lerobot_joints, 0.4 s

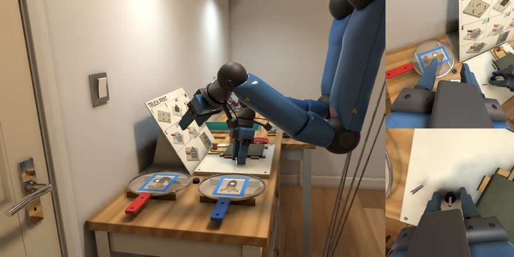R joints -27 3 104 1 -96 -4, 449 -28 34, 17 10 -98, 51 -86 0, 43. L joints 14 4 124 36 -89 -36, 550 201 223, 65 -44 -62, -56 -83 0, 52. Torso joints 740. Base. Camera 257 1170 443, 28 -93 -23, -96 -27 -6
{"right_j1.pos": -26.5, "right_j2.pos": 2.8, "right_j3.pos": 104.4, "right_j4.pos": 0.7, "right_j5.pos": -95.7, "right_j6.pos": -3.8, "right_grip.pos": 46, "left_j1.pos": 14.4, "left_j2.pos": 4.3, "left_j3.pos": 123.9, "left_j4.pos": 36.0, "left_j5.pos": -88.9, "left_j6.pos": -36.1, "left_grip.pos": 55, "t1.pos": 740.4, "forward.pos": 0.0, "left.pos": 0.0, "turn_left.pos": 0.0}

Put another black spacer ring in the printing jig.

{"right_j1.pos": -26.4, "right_j2.pos": 3.3, "right_j3.pos": 107.2, "right_j4.pos": 0.7, "right_j5.pos": -99.0, "right_j6.pos": -3.9, "right_grip.pos": 47, "left_j1.pos": 12.6, "left_j2.pos": 4.6, "left_j3.pos": 123.3, "left_j4.pos": 33.0, "left_j5.pos": -89.6, "left_j6.pos": -31.7, "left_grip.pos": 47, "t1.pos": 740.5, "forward.pos": 0.0, "left.pos": 0.1, "turn_left.pos": 0.0}
